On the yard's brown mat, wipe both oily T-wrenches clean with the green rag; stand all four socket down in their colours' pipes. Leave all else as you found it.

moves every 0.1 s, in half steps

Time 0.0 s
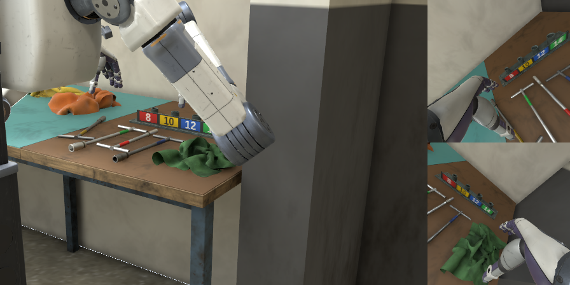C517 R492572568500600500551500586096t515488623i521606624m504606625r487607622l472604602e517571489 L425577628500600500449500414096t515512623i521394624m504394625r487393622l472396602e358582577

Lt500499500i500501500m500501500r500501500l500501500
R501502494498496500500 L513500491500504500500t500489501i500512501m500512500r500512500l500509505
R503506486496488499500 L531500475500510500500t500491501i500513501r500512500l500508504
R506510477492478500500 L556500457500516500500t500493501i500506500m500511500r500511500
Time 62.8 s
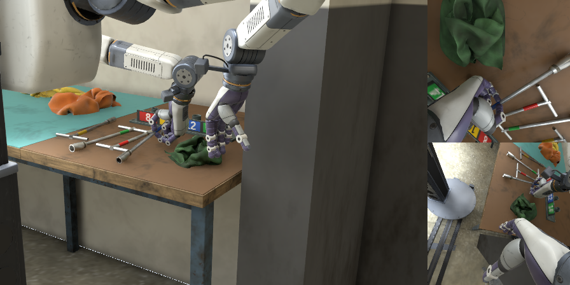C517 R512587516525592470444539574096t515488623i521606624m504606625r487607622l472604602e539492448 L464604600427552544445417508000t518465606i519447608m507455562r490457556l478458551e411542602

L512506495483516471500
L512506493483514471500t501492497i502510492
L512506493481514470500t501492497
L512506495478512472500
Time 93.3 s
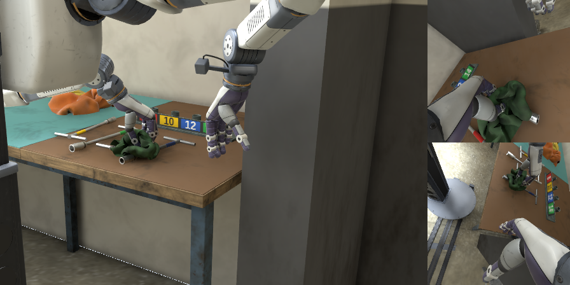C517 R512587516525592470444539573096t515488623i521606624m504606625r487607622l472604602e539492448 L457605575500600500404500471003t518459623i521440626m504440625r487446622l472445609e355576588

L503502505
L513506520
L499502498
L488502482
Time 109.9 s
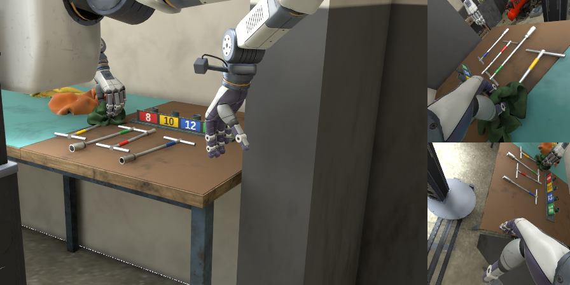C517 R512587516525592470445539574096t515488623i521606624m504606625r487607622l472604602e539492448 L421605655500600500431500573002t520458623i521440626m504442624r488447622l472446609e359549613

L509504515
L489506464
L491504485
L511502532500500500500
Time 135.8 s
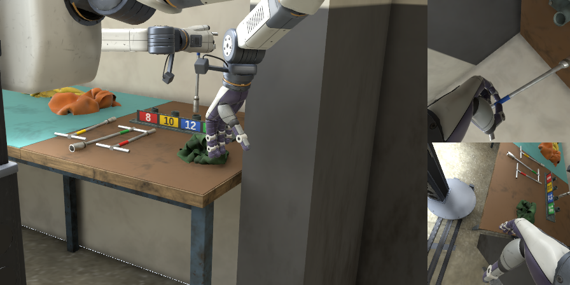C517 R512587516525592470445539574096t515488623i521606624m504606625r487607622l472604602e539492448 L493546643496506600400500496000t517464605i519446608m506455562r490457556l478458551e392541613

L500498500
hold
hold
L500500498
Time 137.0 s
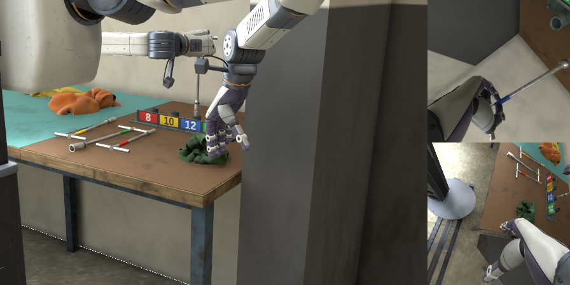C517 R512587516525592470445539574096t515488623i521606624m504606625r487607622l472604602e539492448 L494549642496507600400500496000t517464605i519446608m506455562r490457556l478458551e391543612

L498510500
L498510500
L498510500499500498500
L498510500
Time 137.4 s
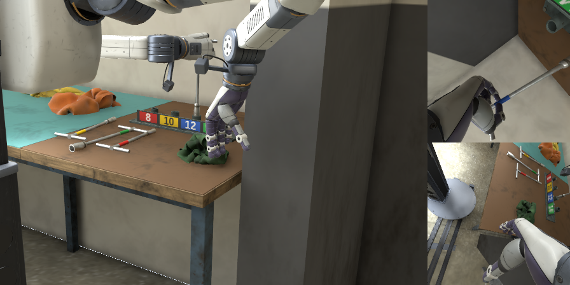C517 R512587516525592470445539574096t515488623i521606624m504606625r487607622l472604602e539492448 L493551643496507600400500496000t517464605i519446608m506455562r490457556l478458551e391544612

L500510500
L500510500
L500510500
L498510500
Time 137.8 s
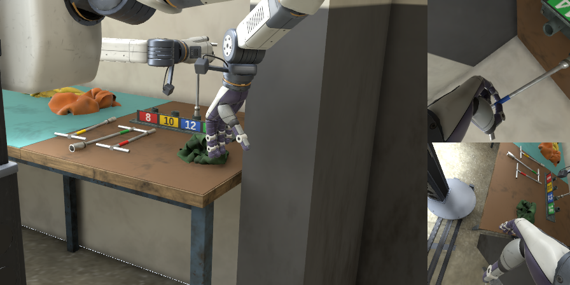C517 R512587516525592470445539574096t515488623i521606624m504606625r487607622l472604602e539492448 L493554643496507600400501496000t517464605i519446608m506455562r490457556l478458551e391546611

L498510500
L500510500
L500512500
L500510498
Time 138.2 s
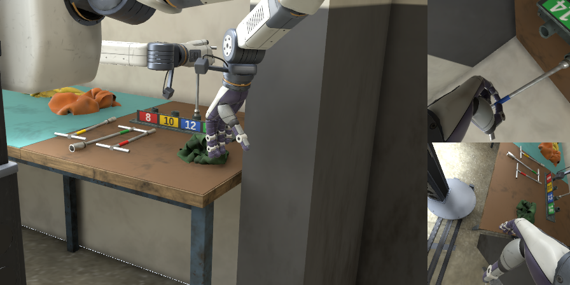C517 R512587516525592470445539574096t515488623i521606624m504606625r487607622l472604602e539492448 L493557643496507600400501496000t517464605i519446608m506455562r490457556l478458551e391547610

L500510498e502498500
L500506500t502485494i505518484
hold
L498500500
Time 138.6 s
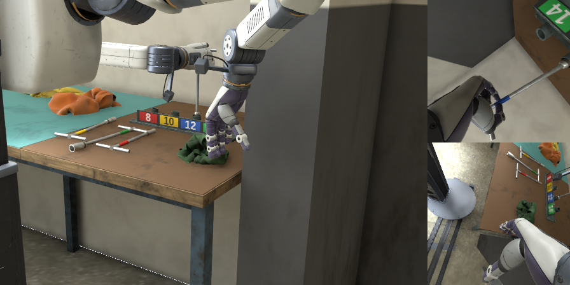C517 R512587516525592470445539574096t515488623i521606624m504606625r487607622l472604602e539492448 L493558643496507600400501496000t517464606i519446608m506455562r490457556l478458551e391547610

hold
Lt502486494i504517486
Lt501494497i502508494
L500498498t500501500i500499500
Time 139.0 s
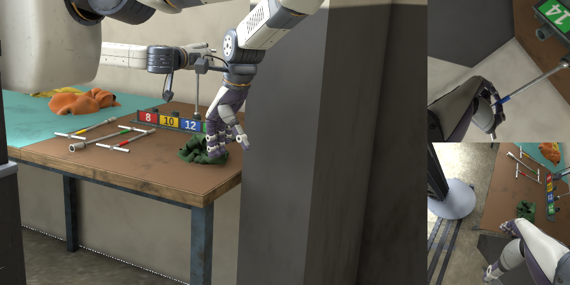C517 R512587516525592470445539574096t515488623i521606624m504606625r487607622l472604602e539492448 L493558643496507600400501496000t518465606i520446608m506455562r490457556l478458551e390547610

L501498496t500503501i499497500
L500498494t500504500i499495500
L499500479t499513500i498485500m500501504r500502502l500501501
L496504460496500501500t499510500i498485500m500502507r500501504l501502505
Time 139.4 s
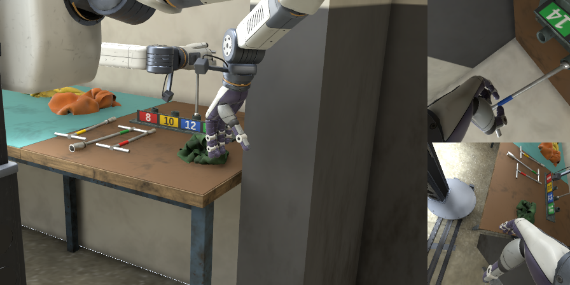C517 R512587516525592470445539574096t515488623i521606624m504606625r487607622l472604602e539492448 L493558639496508600400501496013t517474606i518435608m506455565r490458557l478459551e391547610

L484512457487504503500t499508501m500502507l500502504
L469522467476508506500t499502500m500501507r500501506l501502504
L457528483469510509500t500501500m500500505l501501504
L454532493465510510500r500501505l501500504
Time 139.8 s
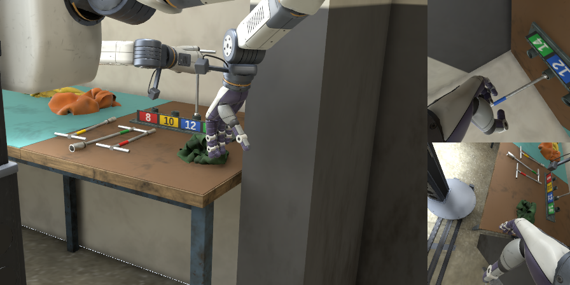C517 R512587516525592470444539574096t515488623i521606624m504606625r487607622l472604602e539492448 L487563633501523597400497502020t516478607i517428608m506457573r490460563l479461557e384549611

L455532497465510508500r500500502e444488519
L455532497467510508500m500500501r500500502
L455532499465510510500l500500501
L455534499465510510500
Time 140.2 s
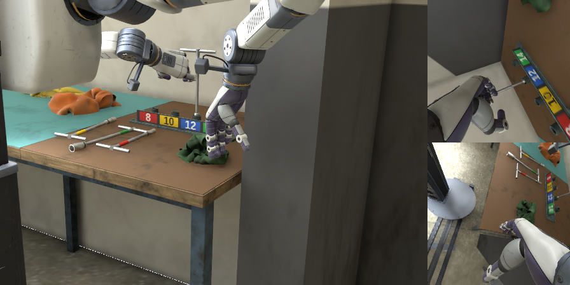C517 R512587516525592470445539574096t515488623i521606624m504606625r487607622l472604602e539492448 L477572632506550586401491512020t517478607i517428608m506457574r490460566l479461559e372547614

L457534499465512508500
L457534499465512508500
L457532499466510510500
L456534501466510510500
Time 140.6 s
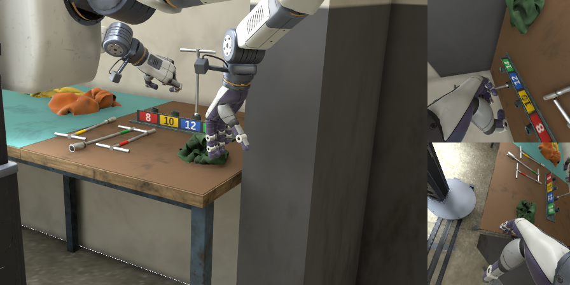C517 R512587516525592470445539574096t515488623i521606624m504606625r487607622l472604602e539492448 L467580631509571570403489523020t517478607i517428608m506457574r490460566l479461560e361543616

L456534501465510510500
L454536501465510510500
L455536499465512510500
L456536501465512510500
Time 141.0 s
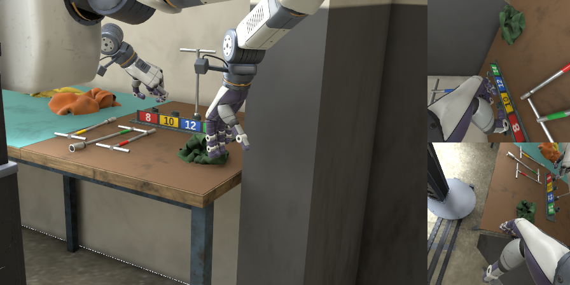C517 R512587516525592470445539574096t515488623i521606624m504606625r487607622l472604602e539492448 L457588630508587549406490534020t517478607i517428608m506457574r490460566l479461560e351539617

L458536502465510510500
L459538500465510510500
L457540499465510508500
L457542499465510508500
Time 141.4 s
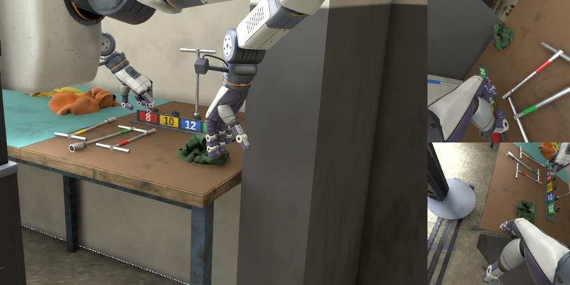C517 R512587516525592470445539574096t515488623i521606624m504606625r487607622l472604602e539492448 L448597629505597525410494543020t517478607i517428608m506457574r490460566l479461560e346537616

L461544500465510508500
L465544499467510508500
L473538499473508508500
L479528501482506506500
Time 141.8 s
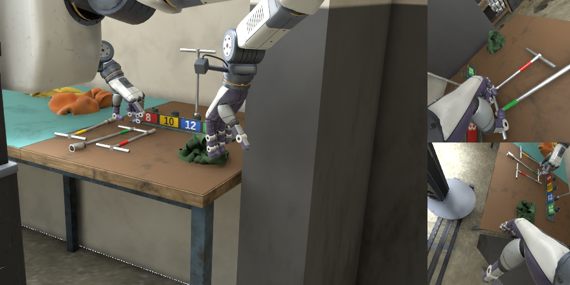C517 R512587516525592470445539574096t515488623i521606624m504606625r487607622l472604602e539492448 L441606629501600503413499549020t517478607i517428608m506457574r490460566l479461560e346540615

L488516499489504503500
hold
hold
hold
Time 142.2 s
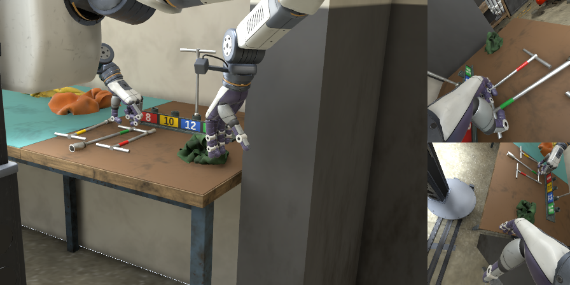C517 R512587516525592470445539574096t515488623i521606624m504606625r487607622l472604602e539492448 L440607628500600500414500550020t517478607i517428608m506457574r490460566l479461560e347542615

L500510502t501495500i501505500
L500522502
L500528502i500505500
L500526500t500498500i500505500e506504500
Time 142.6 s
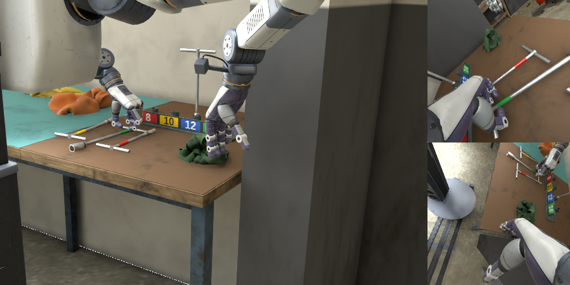C517 R512587516525592470445539574096t515488623i521606624m504606625r487607622l472604602e539492448 L440611629500600500414500550013t518473607i517433608m506457574r490460566l479461560e348543614

L500522500i501505500
L500516500t500498500i501505500
Lt500497500i501505500
Lt500496500i500505501
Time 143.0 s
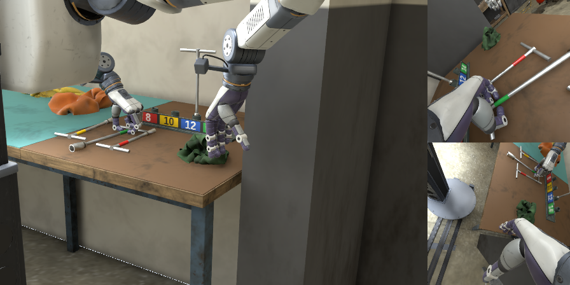C517 R512587516525592470445539574096t515488623i521606624m504606625r487607622l472604602e539492448 L440614628500600500414500550008t517471607i518439608m506457574r490460566l479461560e348544614

Lt500496500i500505500
Lt500496500i500505500
L498504501t500497500i500505500
Lt500497500i500502501
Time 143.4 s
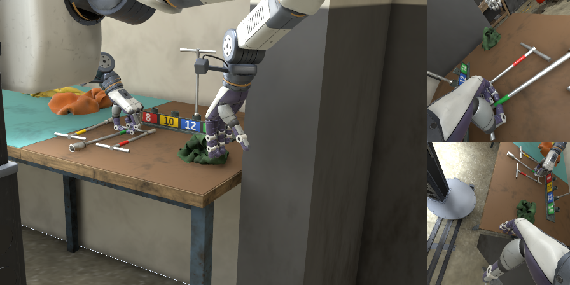C517 R512587516525592470445539574096t515488623i521606624m504606625r487607622l472604602e539492448 L440614628501600500414500550000t517466607i519444608m507457574r490460566l479461560e348544614

Lt500501500i500501500
Lt501494496i501506496m500500499r500500498l500500499
L498504501500500502500t502487492i503513492m500500497r500500497l500500497
Lt503482489i504516489
L498500500t502484491m500500497r500500497l501499497
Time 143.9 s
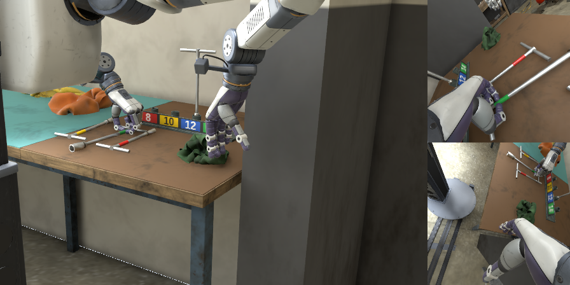C517 R512587516525592470445539574096t515488623i521606624m504606625r487607622l472604602e539492448 L440614629500600500414500550000t518464605i519446607m507457572r490460564l479461557e349544614

L498490500505500497500t502483491i504517490m500500497r500500497
L500474500512500495500m500500497r500500497l501499498
L500454498517500490500i504517489m500500497r500500497l500500498
L500438498522500487500m500500497l500500498
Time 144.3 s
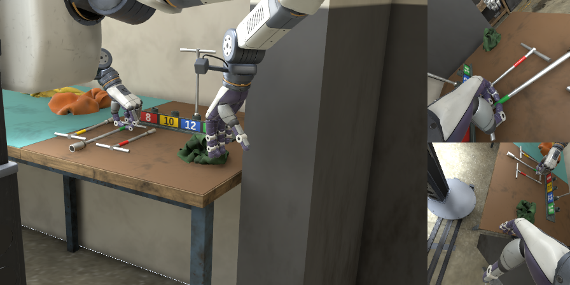C517 R512587516525592470445539573096t515488623i521606624m504606625r487607622l472604602e539492448 L440609629504600507414500550000t518464606i519446608m507457568r490460560l479460555e344541614

L500432498530500489500i504517487m500500497r500499497l500500498
L500430498535498492500
L501432496535496492500m500500497l500499498
L501434496537496493500m500499498r499499498
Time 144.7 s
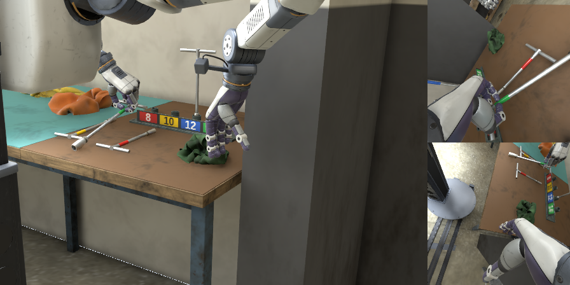C517 R512587516525592470445539574096t515488623i521606624m504606625r487607622l472604602e539492448 L440594629510595531413494548000t518464606i519446608m507457565r491459557l479459552e336535614

L500436498537494493500
L499438498537494493500
L499440498535494492500m500499499r500498499
L500442498535492492500
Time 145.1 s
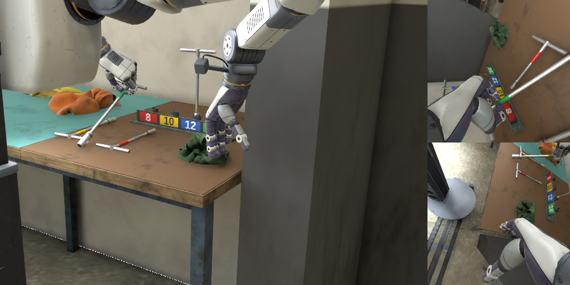C517 R512587516525592470445539574096t515488623i521606624m504606625r487607622l472604602e539492448 L440580630513582556410486541000t518464606i519446608m507455563r490458556l478459551e332532613

L500446498535490492500
L500450498535490492500e500500500
L500452498537490491500
L500456500535490490500
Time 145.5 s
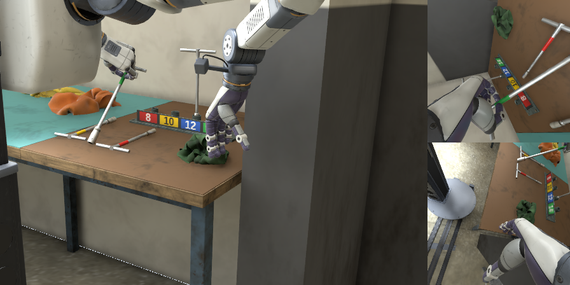C517 R512587516525592470445539574096t515488623i521606624m504606625r487607622l472604602e539492448 L440569630513563576406482530000t518464605i519446608m507455563r490457556l478459551e331532613

L500460498535490490500
L500462498535488490500
L500468498534488488500
L500472498534488488500
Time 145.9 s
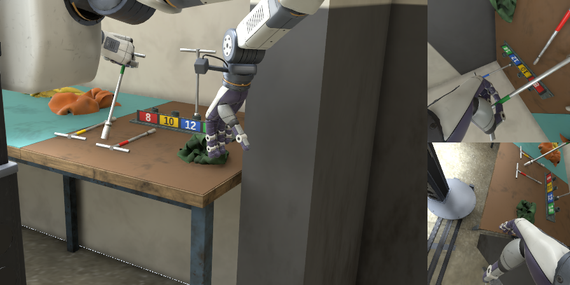C517 R512587516525592470445539574096t515488623i521606624m504606625r487607622l472604602e539492448 L440560630510541591403484518000t518464606i519446608m507455563r490457556l478459551e333537612

L499476498532486488500
L500478498533486486500
L500484498533486486500
L504488499533486486500
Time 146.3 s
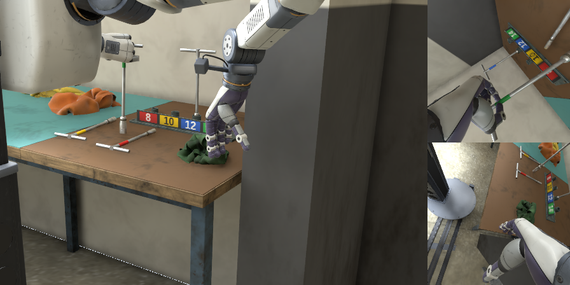C517 R512587516525592470445539574096t515488623i521606624m504606625r487607622l472604602e539492448 L440555630503517598400491505000t519464606i519446608m507455563r490457556l478459551e337545610

L516484500528488487500e536532495
L535480501524490487500e555528502
L565472502e580520510
L592464503502498499500e606512515
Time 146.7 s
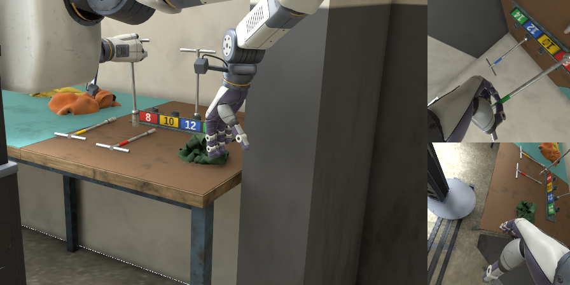C517 R512587516525592470445539573096t515488623i521606624m504606625r487607622l472604602e539492448 L447550631497501600400500497000t518464606i519446608m507455563r490457556l478459551e348551610

L603458501498498501500e613500517
L605458500498500501500t501484491i504517486
L605464502498502501500
L603472501496500501500
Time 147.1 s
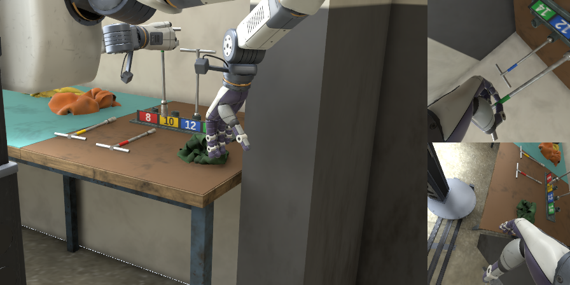C517 R512587516525592470445539573096t515488623i521606624m504606625r487607622l472604602e539492448 L470542631496503600400498496000t518464606i519446608m507455563r490457556l478459551e373551612

L605482502
L609494503498502501500e597484483
L605502502e587480481
L601504501498502500500e585482474
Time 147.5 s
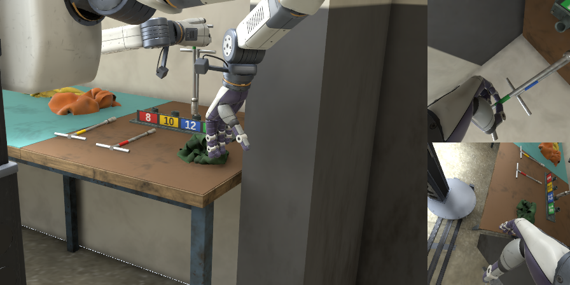C517 R512587516525592470445539573096t515488623i521606624m504606625r487607622l472604602e539492448 L493540632495504600400497495000t518464606i519446608m507455563r490457556l478459551e395548608

L584504501496502499500
L569502503
L547502502
L529500501
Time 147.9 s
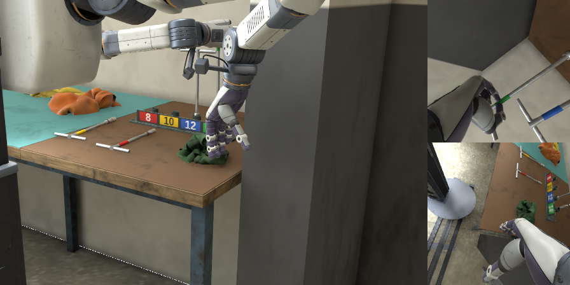C517 R512587516525592470445539573096t515488623i521606624m504606625r487607622l472604602e539492448 L509541632496506600400498496000t518464606i519446608m507455563r490457556l478459551e408545603

L512500501
hold
Lt501484492i504518485
hold
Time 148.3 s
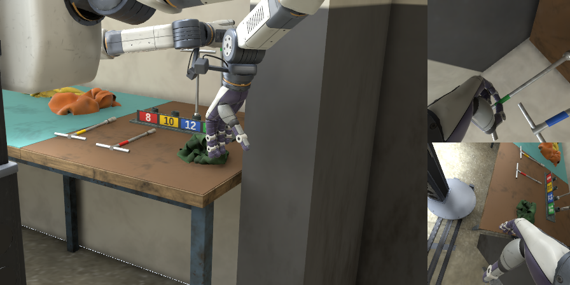C517 R512587516525592470445539573096t515488623i521606624m504606625r487607622l472604602e539492448 L510541632496506600400498496000t518464606i519446608m507455563r490457556l478459551e409545602

hold
L500502500500500502500
L498504500499500504500
L498504500497500503500
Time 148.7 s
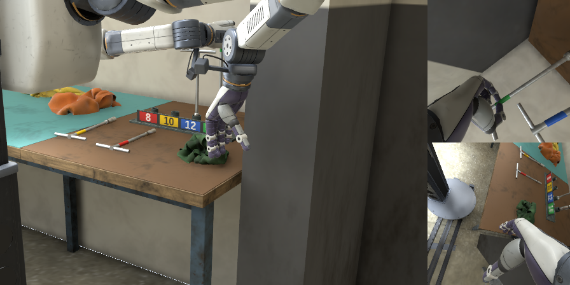C517 R512587516525592470445539574096t515488623i521606624m504606625r487607622l472604602e539492448 L510541633496506600400496496000t518464606i519446608m507455563r490457556l478459551e409545602

L498502500497500503500
hold
hold
hold
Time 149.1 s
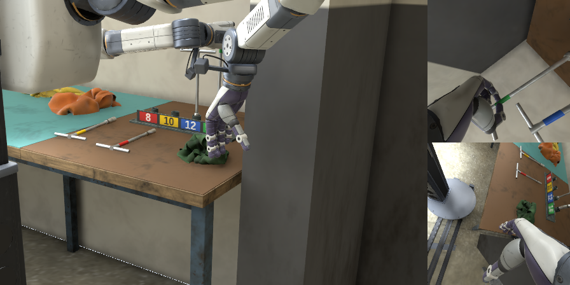C517 R512587516525592470445539574096t515488623i521606624m504606625r487607622l472604602e539492448 L510542633496507600400495496000t518464606i519446608m507455563r490457556l478459551e409545602

hold
L502500499
L505500497
L507502496
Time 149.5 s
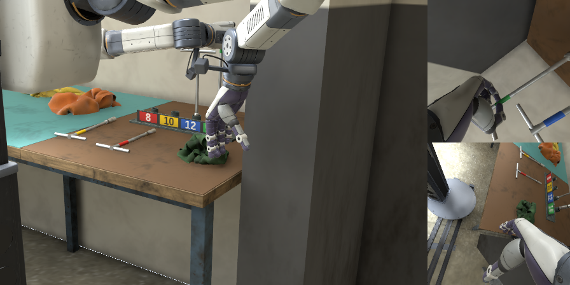C517 R512587516525592470445539573096t515488623i521606624m504606625r487607622l472604602e539492448 L510542632496507600400495496000t518464606i519446608m507455563r490457556l478459551e409545602

L505506497
L500510498
L498510500
L498510501
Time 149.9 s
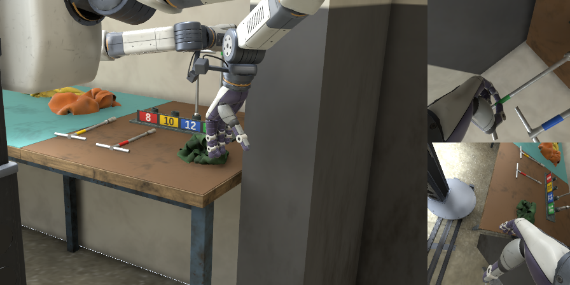C517 R512587516525592470445539574096t515488623i521606624m504606625r487607622l472604602e539492448 L511544632496507600400495496000t518464606i519446608m507455563r490457556l478459551e410545601

L498510500
L498512500
L498512500
L498510500
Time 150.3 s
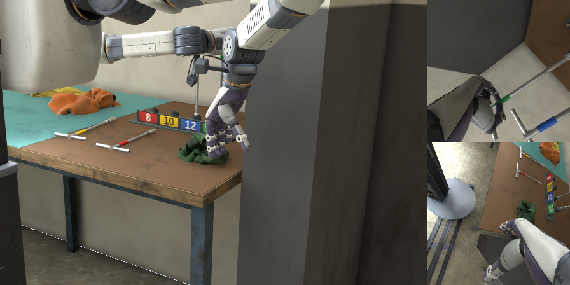C517 R512587516525592470445539574096t515488623i521606624m504606625r487607622l472604602e539492448 L511546632496507600400495496000t518464606i519446608m507455563r490457556l478459551e409547601

L500510500500500498500i504518484
L500510500
L498510500
L498510500
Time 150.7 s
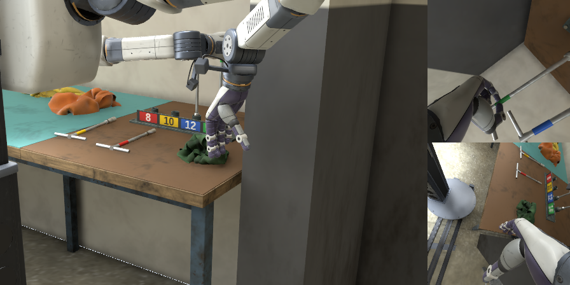C517 R512587516525592470445539574096t515488623i521606624m504606625r487607622l472604602e539492448 L511549632496507600400496496000t518464606i519446608m507455563r490457556l478459551e409548600

L498510500
L500510500
L500510500t500485493
L500510498
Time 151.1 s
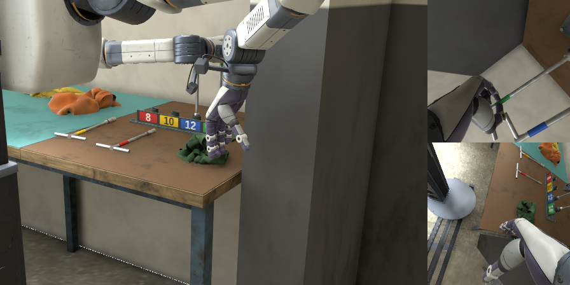C517 R512587516525592470445539574096t515488623i521606624m504606625r487607622l472604602e539492448 L511551632496507600400496496000t518464606i519446608m507455563r490457556l478459551e408549600

L499510498
L498510500
L498508501e499496504
hold
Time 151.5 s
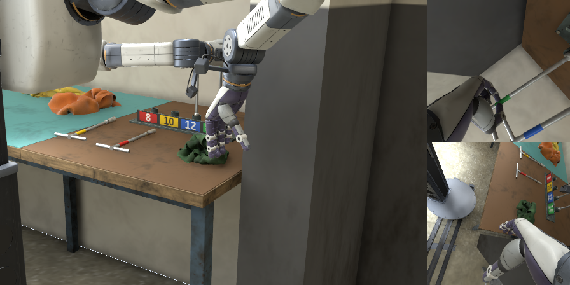C517 R512587516525592470445539574096t515488623i521606624m504606625r487607622l472604602e539492448 L510554632496507600400496496000t518464606i519446608m507455563r490457556l478459551e408549600

L500502500
hold
hold
L500502498t500491496i502512491
Lt500498500i500502499
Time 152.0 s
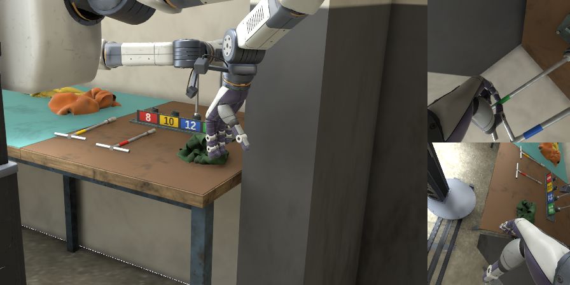C517 R512587516525592470445539574096t515488623i521606624m504606625r487607622l472604602e539492448 L510554632496507600400496496000t518464606i520446608m507455563r490457556l478459551e408549600

L501502496t500502500i499498500
L500502494t500504500i499496500
L496500476498500500500t500508499i499490499m500501502r500501501l500501501
L486500459494502500500t499514500i498483499m500501506r500501502l500501504
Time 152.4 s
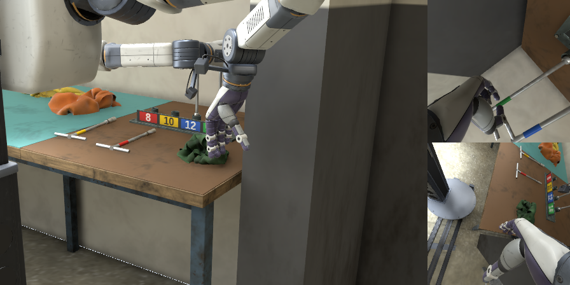C517 R512587516525592470445539574096t515488623i521606624m504606625r487607622l472604602e539492448 L510554628496508600400496497008t518471606i518439608m507456564r490457556l478459552e408550599

L459512459485504502500t499509500i498487500r500502506l500501503
L428526473474506506500i499493500m500500506r500501504l501501506
L410534487467506506500m499500506r500501507
L406538497466508506500r500501505l501501504e411520527
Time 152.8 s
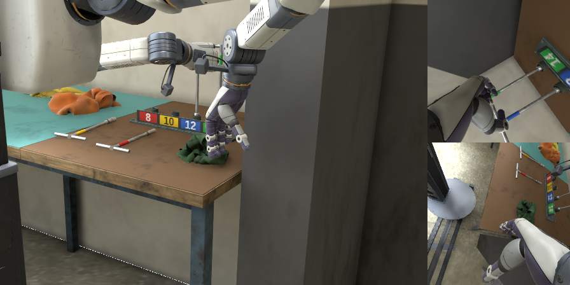C517 R512587516525592470444539574096t515488623i521606624m504606625r487607622l472604602e539492448 L497559623500524597400493502020t517478606i517429608m507456571r490459562l479461557e397555602

L405540499465508508500m500500503r500501503e404512527
L405536499465508508500r500500502
L407538501463506507500r500500501
L404538502463506507500
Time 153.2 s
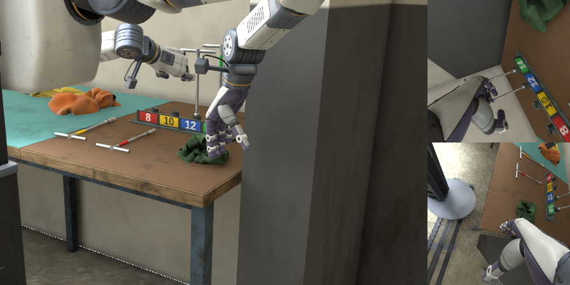C517 R512587516525592470445539574096t515488623i521606624m504606625r487607622l472604602e539492448 L477569622504549587401489510020t517478606i517429608m506456574r490460566l479461559e375558607

L405538501463508507500
L407538501466508506500
L406540503466508506500
L406540503463508507500
